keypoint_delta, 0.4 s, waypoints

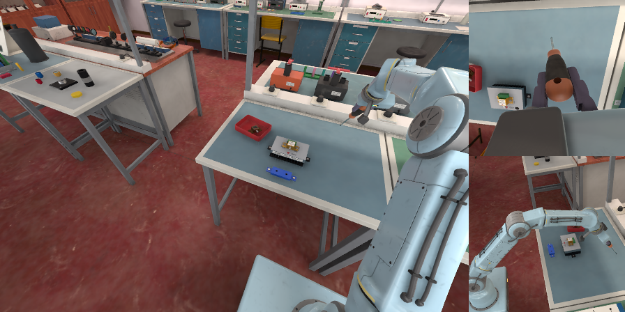R 473 396 600, 10 88 47, 98 1 -22, 30. Camera 599, 0 75 67, 100 0 0

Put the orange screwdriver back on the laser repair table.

R500561485509493511493493516
